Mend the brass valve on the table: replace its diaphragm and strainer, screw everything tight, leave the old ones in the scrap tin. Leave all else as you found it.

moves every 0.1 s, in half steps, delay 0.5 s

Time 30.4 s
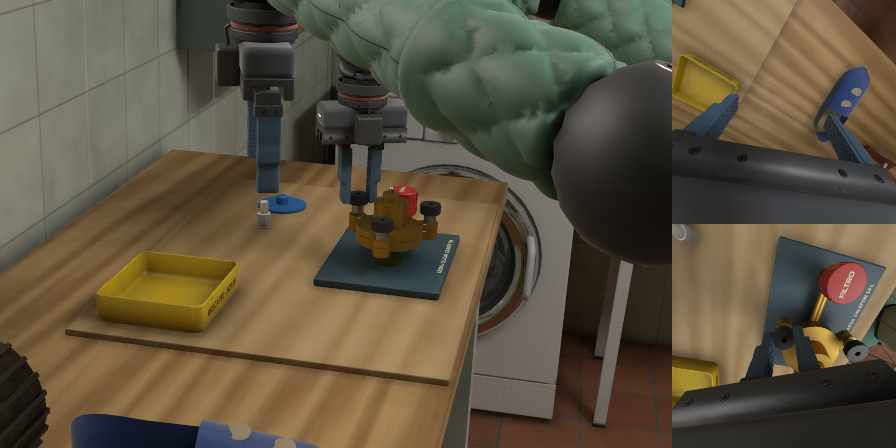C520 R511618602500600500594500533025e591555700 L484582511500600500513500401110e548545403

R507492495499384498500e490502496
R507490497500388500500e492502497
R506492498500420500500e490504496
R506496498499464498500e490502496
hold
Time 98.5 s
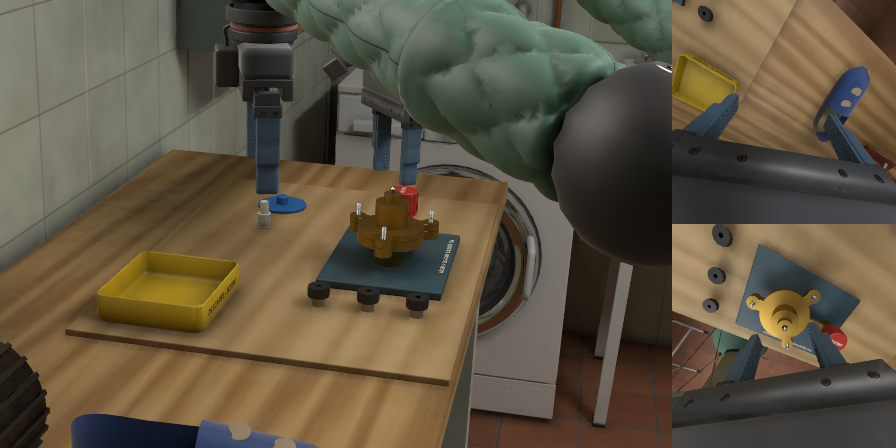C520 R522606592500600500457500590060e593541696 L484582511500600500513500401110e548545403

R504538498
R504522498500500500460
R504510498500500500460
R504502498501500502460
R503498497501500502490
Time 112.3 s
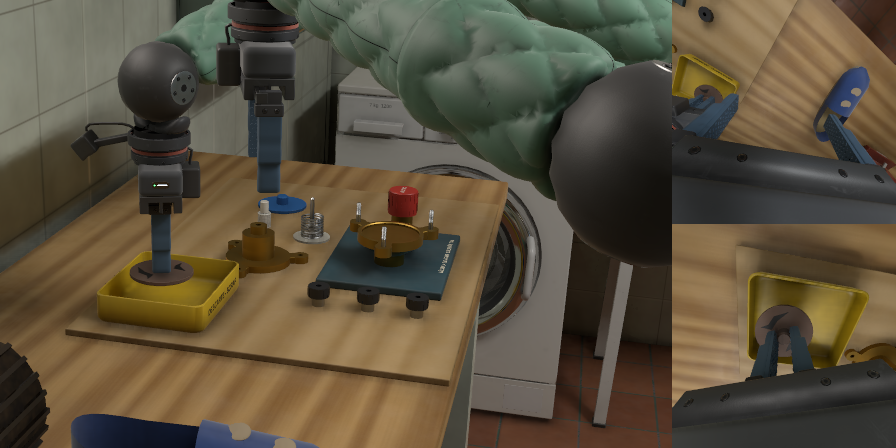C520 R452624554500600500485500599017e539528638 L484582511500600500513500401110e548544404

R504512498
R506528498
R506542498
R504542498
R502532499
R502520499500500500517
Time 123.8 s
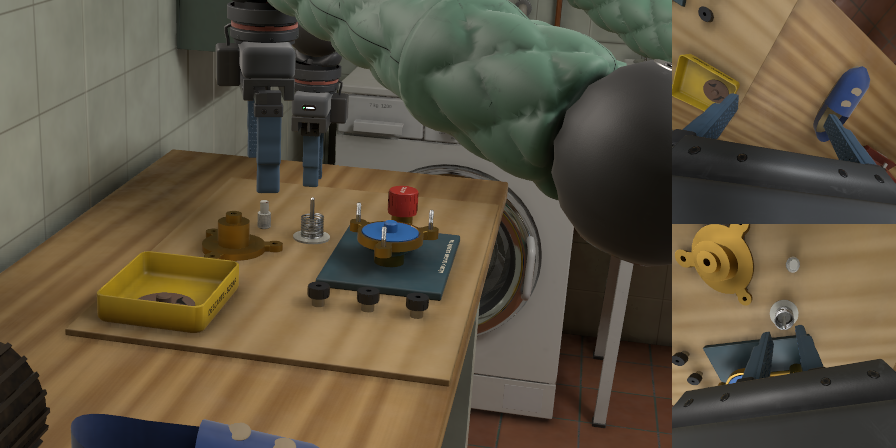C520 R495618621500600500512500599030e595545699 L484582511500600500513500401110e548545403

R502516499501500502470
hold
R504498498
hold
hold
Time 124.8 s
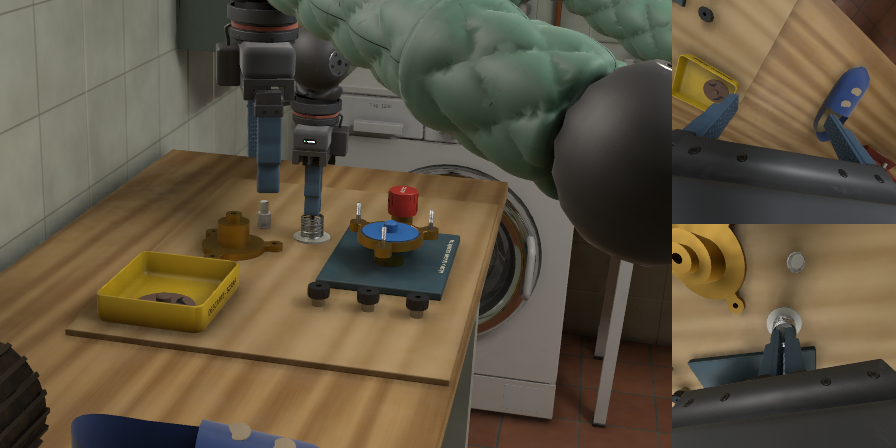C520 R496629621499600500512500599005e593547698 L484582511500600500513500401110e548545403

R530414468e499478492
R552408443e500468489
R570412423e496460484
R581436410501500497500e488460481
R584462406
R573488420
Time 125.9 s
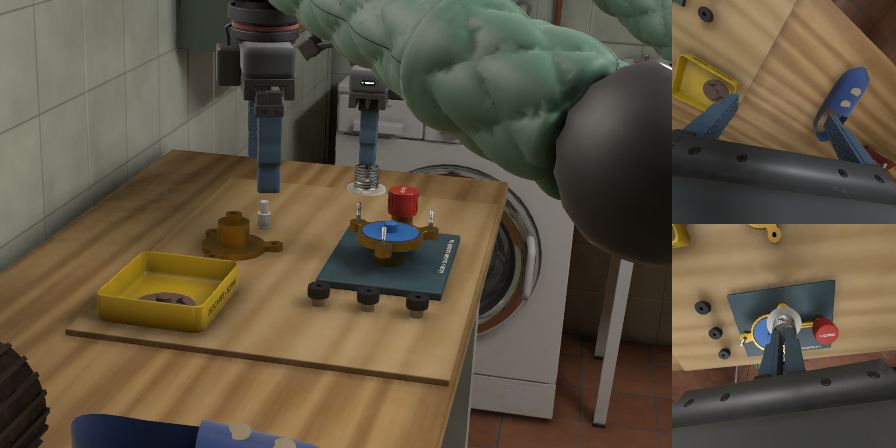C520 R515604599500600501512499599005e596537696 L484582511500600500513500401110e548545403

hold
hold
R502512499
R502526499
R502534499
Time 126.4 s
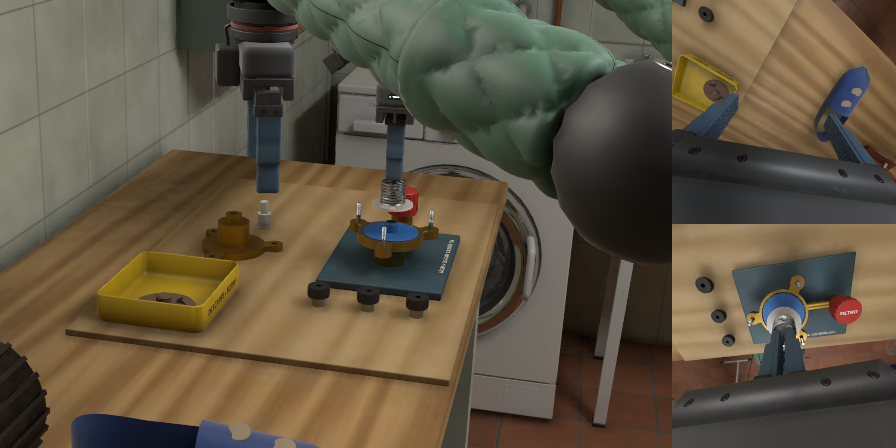C520 R521606592500600500512500599005e594534694 L484582511500600500513500401110e548545404

R502530499
R504522498
R504514498
R503506497
hold
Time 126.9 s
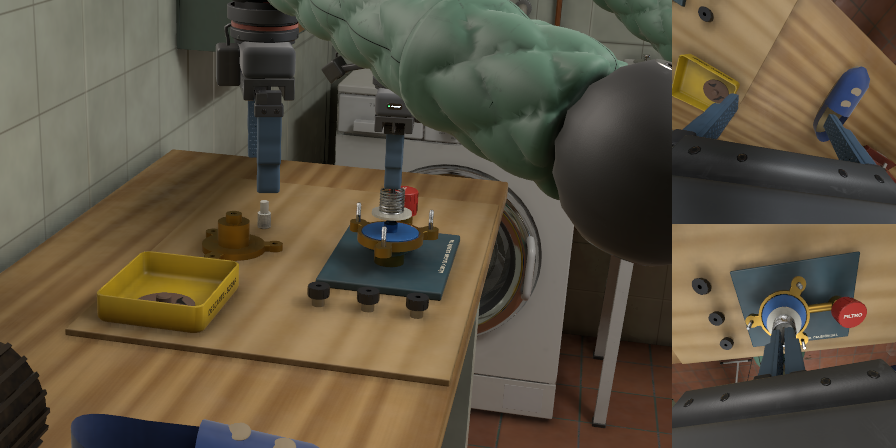C520 R521610592500600500512500599005e593534694 L484582511500600500513500401110e548545404

hold
hold
R502498499500500500525
hold
hold
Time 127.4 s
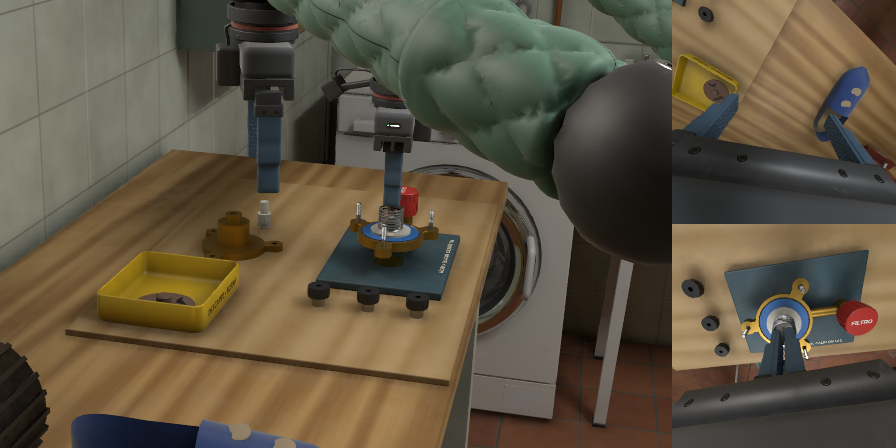C520 R521615592500600500512500599005e592536694 L484582511500600500513500401110e548545403

hold
hold
hold
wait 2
R504486498e492504497
R504470498
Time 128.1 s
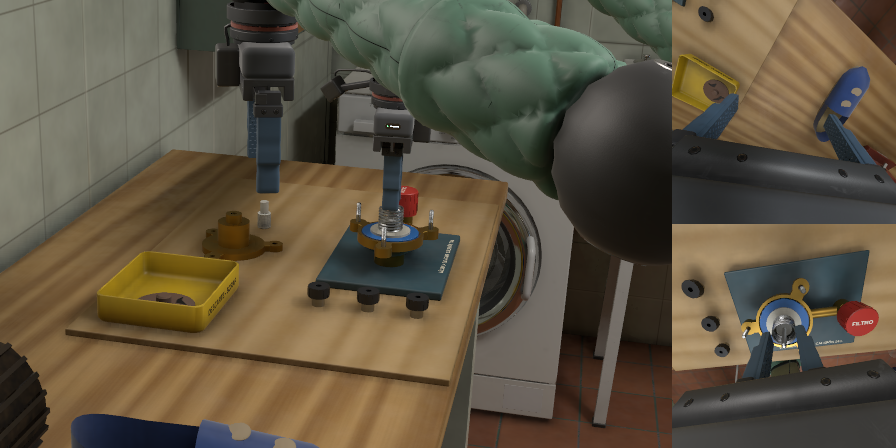C520 R521615592500600500512500599030e592536694 L484582511500600500513500401110e548545404

R502454499
R497438499
R480444500500500500530
R453464502
R421488507
R394502510e439482458
R375518513e425488451
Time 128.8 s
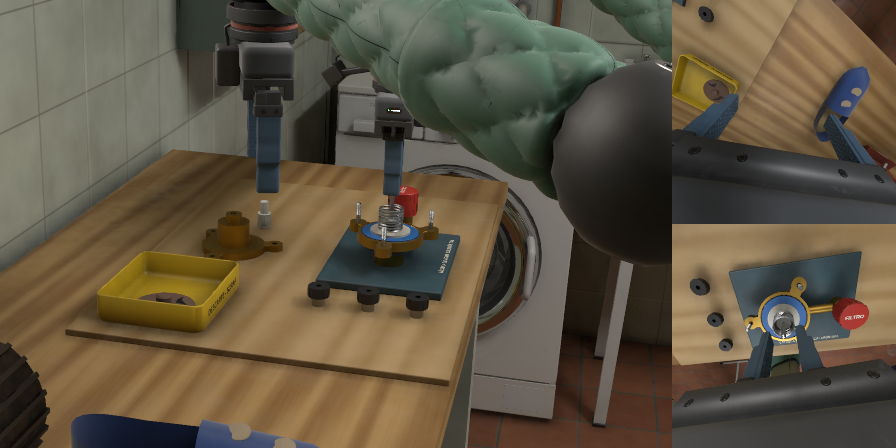C520 R521609592500600500512500599030e593535694 L484582511500600500513500401110e548545404

R371542513e417498446
R385558511
R409564510
R442550507
R473532503
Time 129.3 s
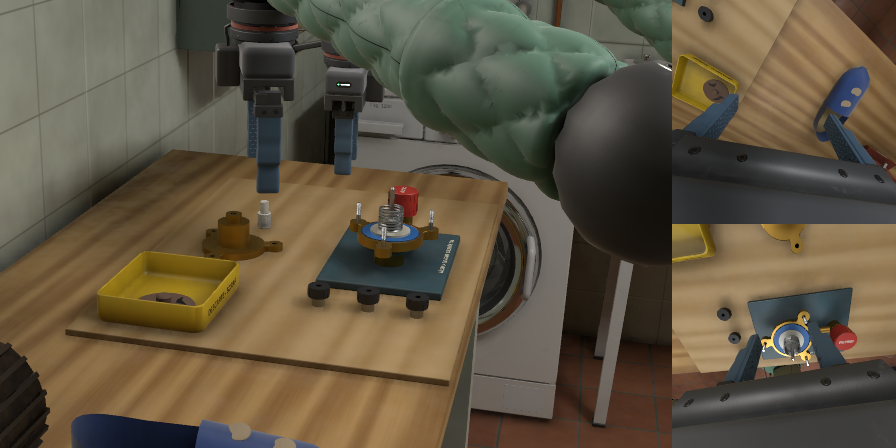C520 R503604594501600500512500599060e588530689 L484582511500600500513500401110e548545404

R494516500
hold
hold
hold
R493488505
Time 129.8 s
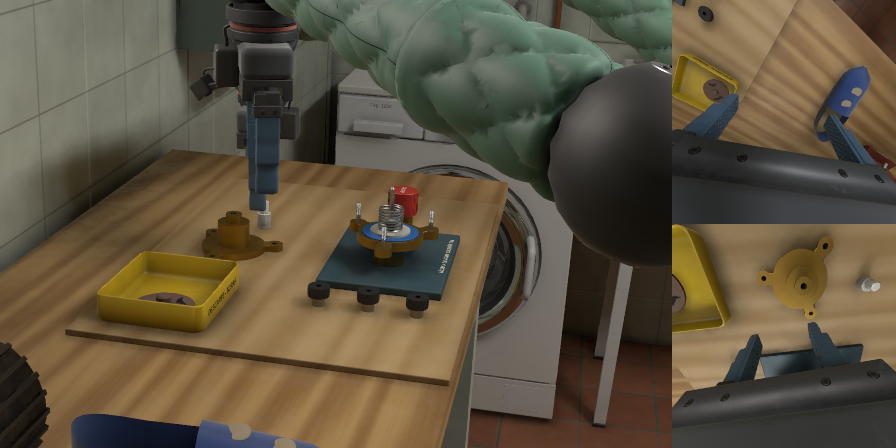C520 R479618597501600500512500599060e572530678 L483582511500600500513500401110e548545404

R486478514
R476478530
R468488542
R467500540
R474508530
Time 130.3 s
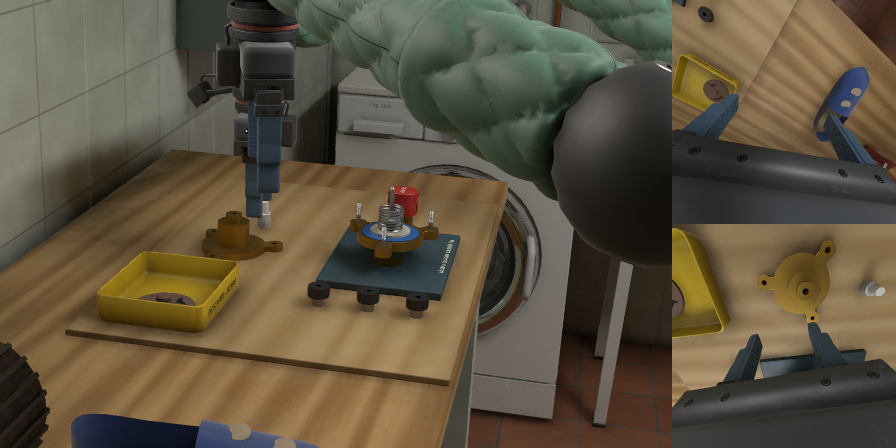C520 R478620597500600500512500599060e571531678 L484582511500600500513500401110e548545403

R485510517501500502500
R498508505
R502504499
R504500498
hold
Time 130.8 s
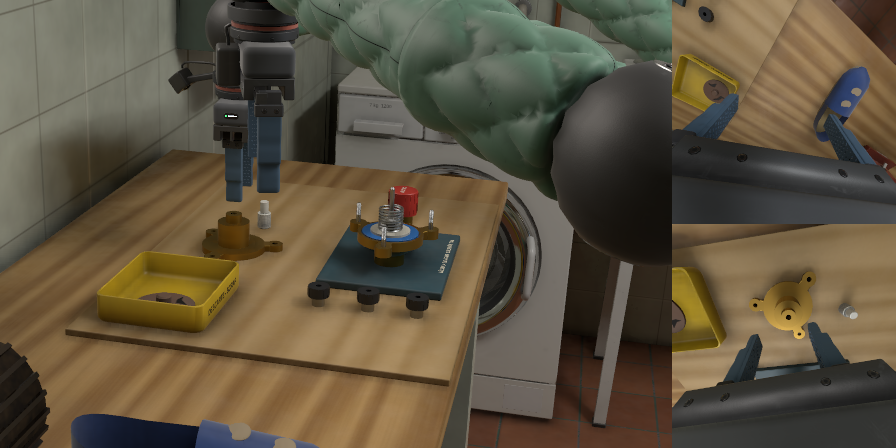C520 R471618606500600500512500599060e571532679 L484582511500600500513500401110e548545404

hold
R502522499
R502546499
R504558498
R504550498
R504536498
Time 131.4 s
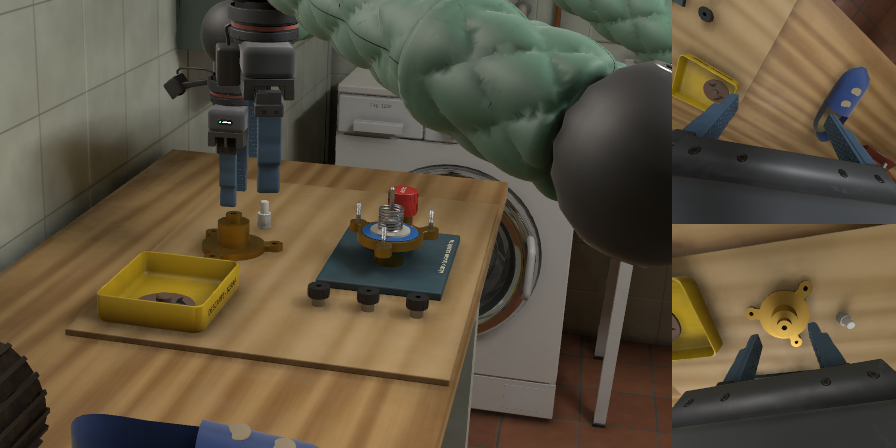C520 R469620607500600500512500599060e571533679 L484582511500600500513500401110e548545403

R504522498500500500460
R501508497500500500460
R502500499500500500460
R502496499500500500460
R504494498500500500490
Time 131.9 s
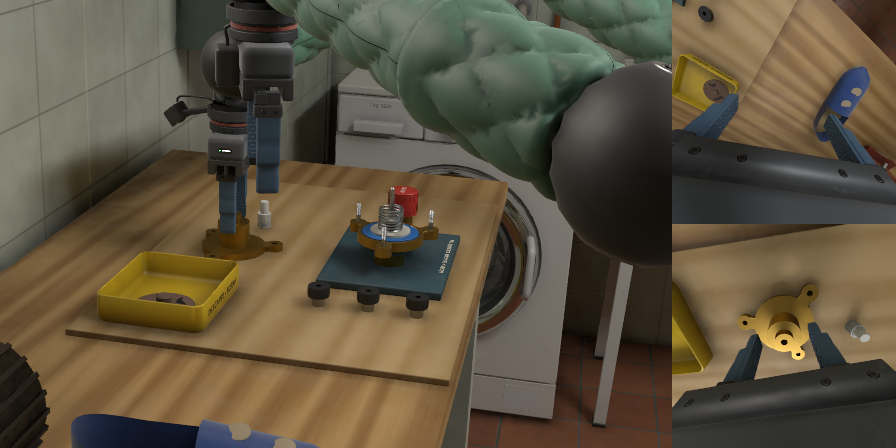C520 R469630607500600500512500599060e568536678 L484582511500600500513500401110e548545404

R504480498500500500490
R509458496500500500490
R528430490501496502500
R555408481501492502500e528486516
R587396475500488500500e544486527
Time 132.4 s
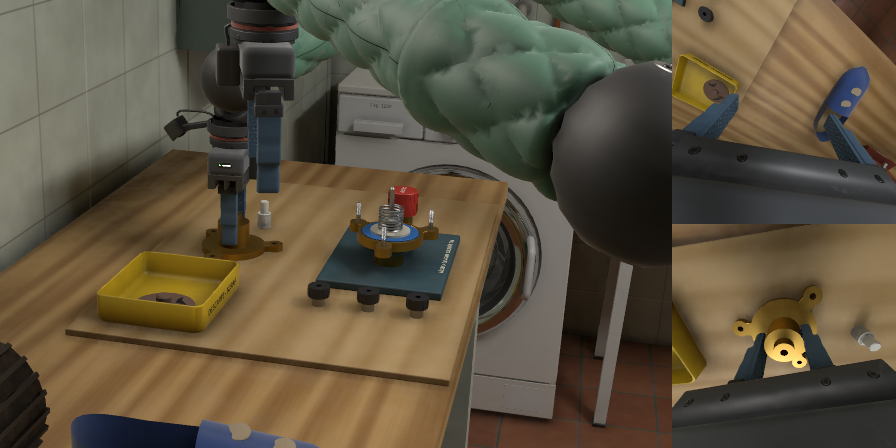C520 R469634607500600500512500599043e567537678 L484582511500600500513500401110e548545403

R608398468499488498500
R620406465500488500500
R623414462500488500500
R624438464499488498500
R624460464499488498500
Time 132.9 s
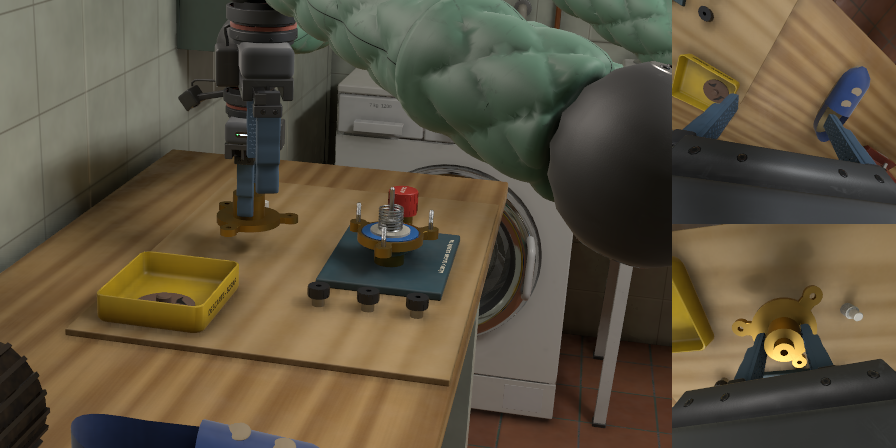C520 R477620605499600500509500600043e573534681 L484582511500600500513500401110e549545403

R606484469499488498500e523514519
R581496475502490499500e510514513
R550506484500492500500e500512504
R524510490500492500500
R509504496
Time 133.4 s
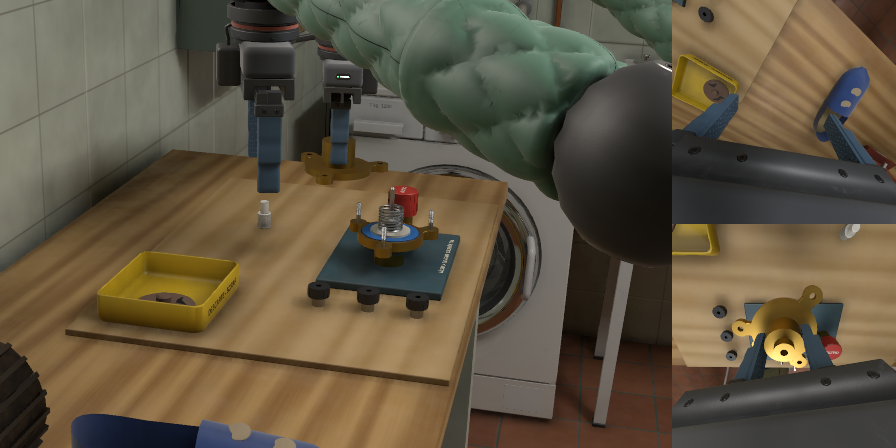C520 R507601596499600500498500600043e589531690 L484582511500600500513500401110e548545403

hold
R504494498
hold
hold
hold
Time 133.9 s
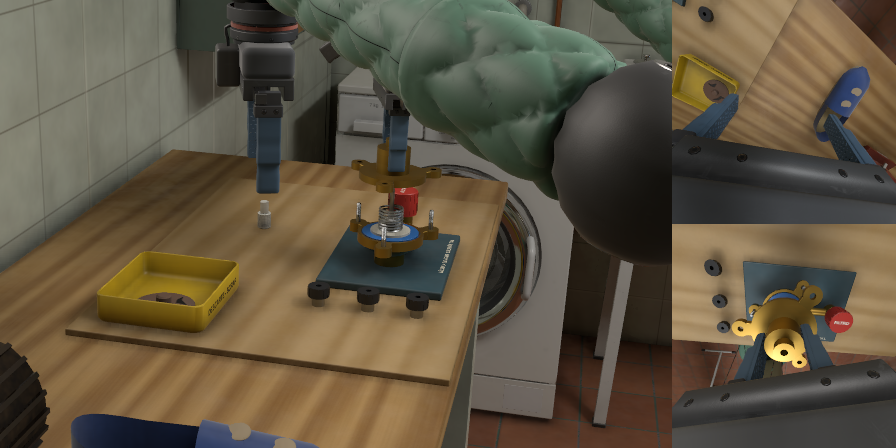C520 R521603592499600500490500599043e595535695 L484582511500600500513500401110e548545404

R501516497
R501536497
R502548499
R502546499
R504542498
R504540498
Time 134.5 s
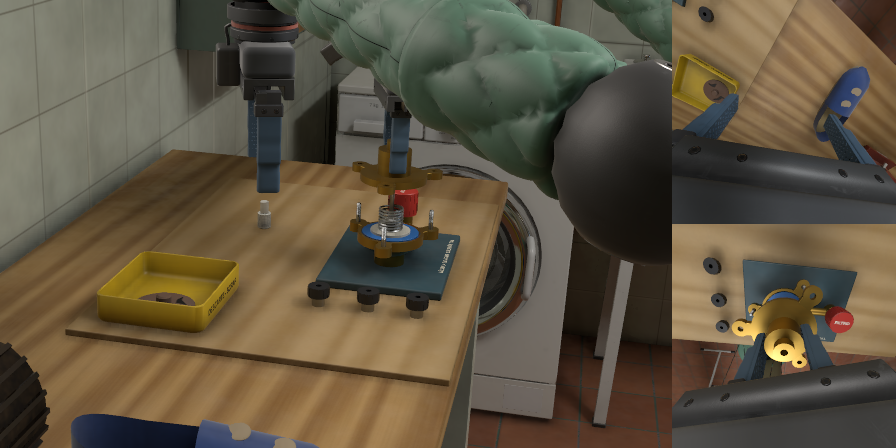C520 R521603592499600500490500599043e595535695 L484582511500600500513500401110e548545404

R504530498
R502518499
R504506498
hold
hold
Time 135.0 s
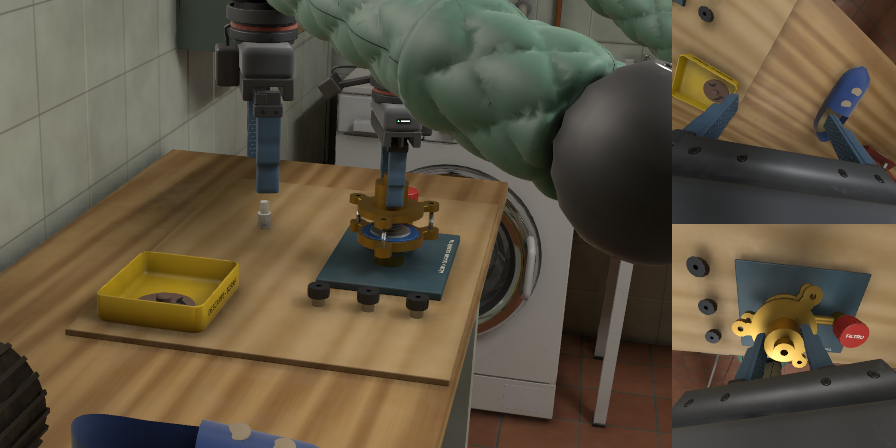C520 R521615592500600500490500599043e592537695 L484582511500600500513500401110e548545404

hold
hold
R502498499500500500517
hold
hold
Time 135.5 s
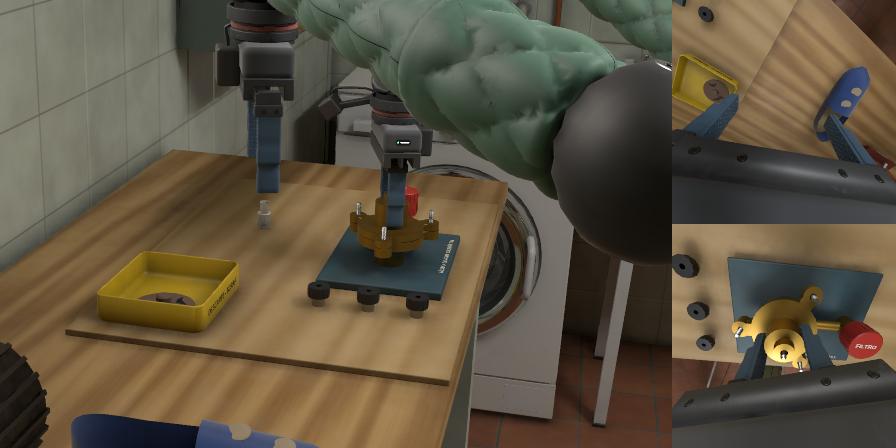C520 R521620592499600500490500599043e591539695 L484582511500600500513500401110e548545403

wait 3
R503492497
R503478497e491500495
R501462497
R502440499
R502426495500496500500
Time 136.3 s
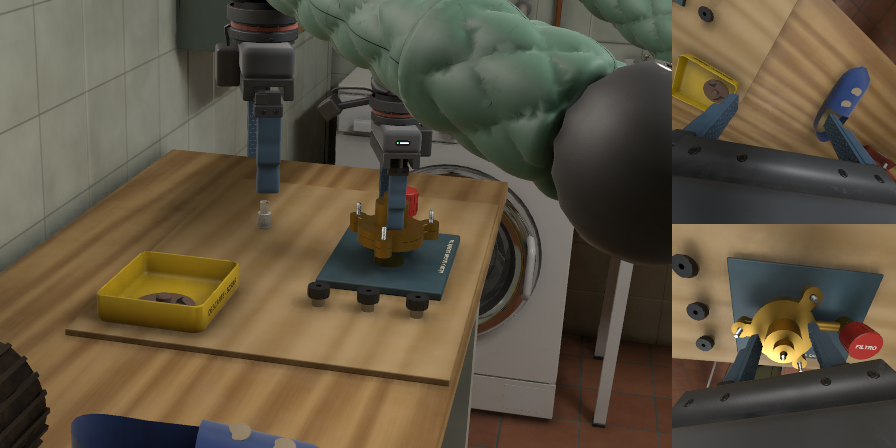C520 R521621592500600500490500599060e591539695 L484582511500600500513500401110e548545404

R499438477500486500500
R491468454500476500481
R482498421502470499500
R476522395502468499500e399452414
R472550382500466500500
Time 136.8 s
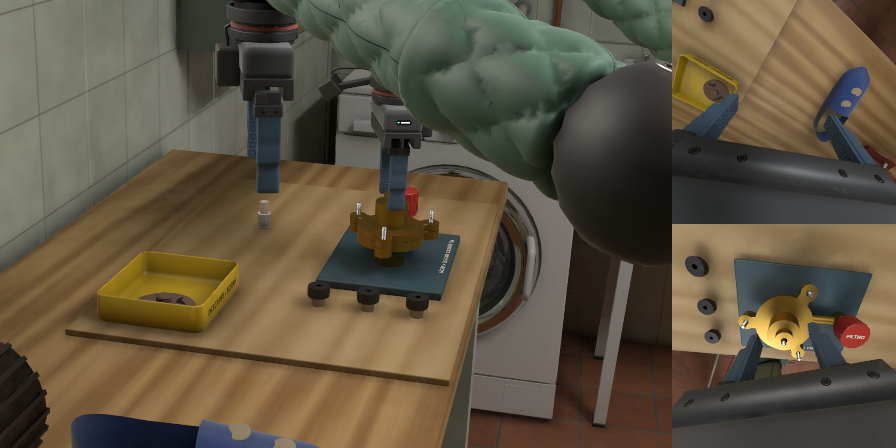C520 R521612592500600500490500599060e592538695 L484582511500600500513500401110e548545404

R474570392498468501500
R482574416498468501500
R491564447498470501500
R498542475498474501500
R501524493498480501500
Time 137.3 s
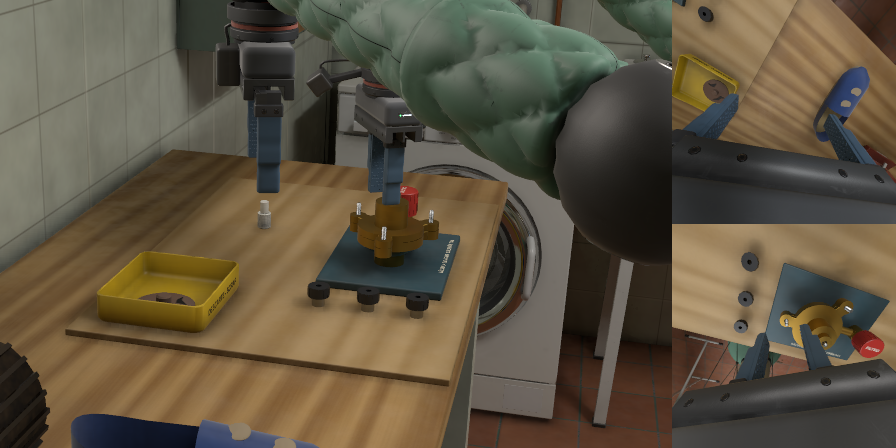C520 R517610575500600501467499594041e581526683 L484582511500600500513500401110e548545404

R504510498
hold
R501496497501500502500
hold
hold
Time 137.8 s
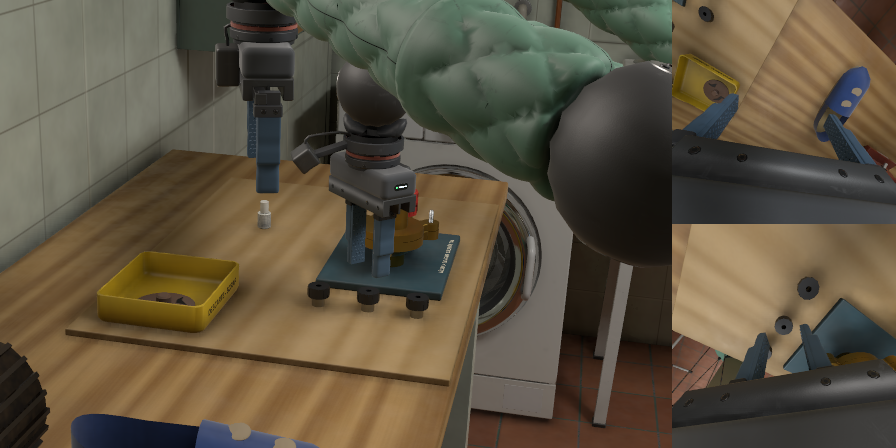C520 R513625559500600500444500583041e563525667 L484582511500600500513500401110e548544404

hold
hold
hold
R503498501
hold
